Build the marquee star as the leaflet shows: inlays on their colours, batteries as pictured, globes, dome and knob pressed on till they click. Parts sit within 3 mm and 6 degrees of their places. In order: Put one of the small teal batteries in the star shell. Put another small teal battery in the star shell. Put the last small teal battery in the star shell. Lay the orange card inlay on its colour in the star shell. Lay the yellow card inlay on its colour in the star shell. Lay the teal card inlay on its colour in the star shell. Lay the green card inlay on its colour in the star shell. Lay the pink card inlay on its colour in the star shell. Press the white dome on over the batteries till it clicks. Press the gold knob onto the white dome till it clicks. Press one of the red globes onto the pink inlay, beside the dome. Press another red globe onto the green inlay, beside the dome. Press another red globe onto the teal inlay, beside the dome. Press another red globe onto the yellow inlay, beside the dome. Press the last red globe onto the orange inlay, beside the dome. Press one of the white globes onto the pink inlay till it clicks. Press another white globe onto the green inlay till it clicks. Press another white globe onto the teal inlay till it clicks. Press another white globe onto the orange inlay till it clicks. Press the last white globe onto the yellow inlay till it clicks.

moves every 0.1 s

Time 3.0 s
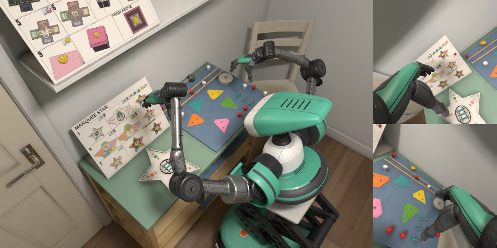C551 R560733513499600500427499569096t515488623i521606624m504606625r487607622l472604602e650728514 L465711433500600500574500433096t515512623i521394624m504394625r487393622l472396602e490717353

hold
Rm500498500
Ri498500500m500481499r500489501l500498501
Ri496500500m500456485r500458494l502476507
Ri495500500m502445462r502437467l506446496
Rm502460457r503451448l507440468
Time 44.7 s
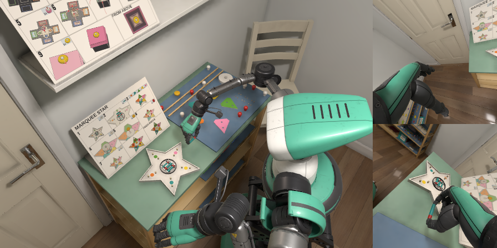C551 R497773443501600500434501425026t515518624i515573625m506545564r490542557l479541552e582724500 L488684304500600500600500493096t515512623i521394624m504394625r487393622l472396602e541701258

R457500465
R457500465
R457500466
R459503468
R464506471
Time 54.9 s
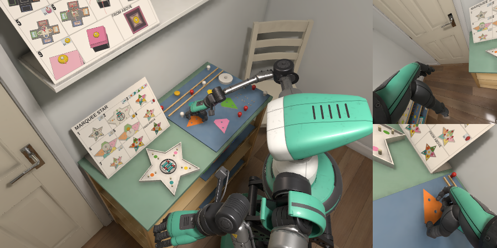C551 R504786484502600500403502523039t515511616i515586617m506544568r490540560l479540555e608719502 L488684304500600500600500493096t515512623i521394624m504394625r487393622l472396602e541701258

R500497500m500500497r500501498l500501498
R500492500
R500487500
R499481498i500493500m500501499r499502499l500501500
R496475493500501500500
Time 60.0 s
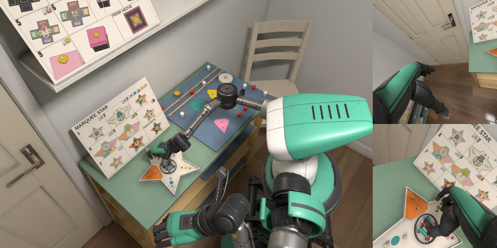C551 R459772411497600497411499546043t515508619i515588620m506544569r490541560l478540556e537725468 L488684304500600500600500493096t515512623i521394624m504394625r487393622l472396602e540701258

R527494548500502499500t500499500m500500505r500498504l501499503e530496541
R528498549l501499503e534496540
R529500549500502498500r500500502e537497537
R529500549m500500501e540497534
R528500549500502499500r500501501e543496531
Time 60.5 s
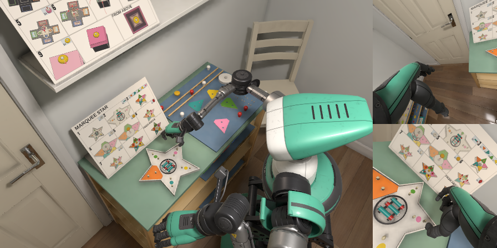C551 R475770440498600497413500550043t515507619i515587620m506544574r490539565l479539559e556724488 L487684304500600500600500493096t515512623i521394624m504394625r487393622l472396602e540701258

R528500549501502499500r500501501
R528500549501502499500
R528500549
R528499549500502499500
R528499549
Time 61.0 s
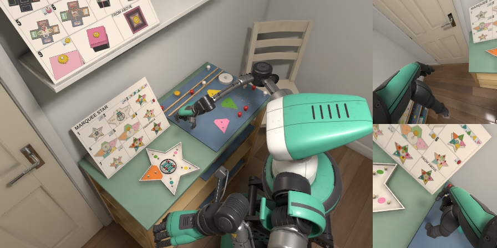C551 R489770464499600498415500552043t515507619i515587620m506544574r490540566l479539559e582722500 L487684304500600500600500493096t515512623i521394624m504394625r487393622l472396602e540701258

R528500549500502499500
R528500549500502499500
R528500548500502499500
R528500548500502499500
R527499549500502499500
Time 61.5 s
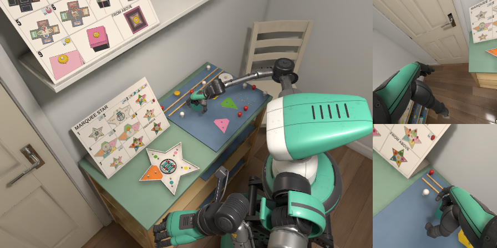C551 R506771492500600498417501556043t515507619i515587620m506544574r490540566l479539559e607718502 L488684304500600500600500493096t515512623i521394624m504394625r487393622l472396602e541701258

R527499550501502499500
R528499549501502499500
R528500549e530498493
R528500549500502500500e525500492
R527499548500502500500e522498492
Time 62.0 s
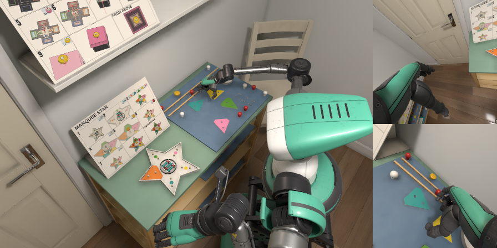C551 R521770519501600498419502558043t515507619i515587620m506544574r490540566l479539559e624715498 L488684304500600500600500493096t515512623i521394624m504394625r487393622l472396602e541701258

R526503545500502499500
R522506541
R516508530501501500500
R511512518
R505508508
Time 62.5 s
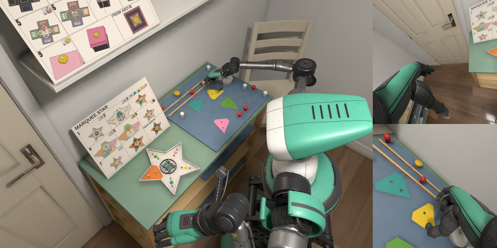C551 R530775535502600499420502560043t515507619i515587620m506544574r490540566l479539559e629714496 L488684304500600500600500493096t515512623i521394624m504394625r487393622l472396602e540701258

R502503503500501500500
hold
hold
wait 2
R499499499
hold
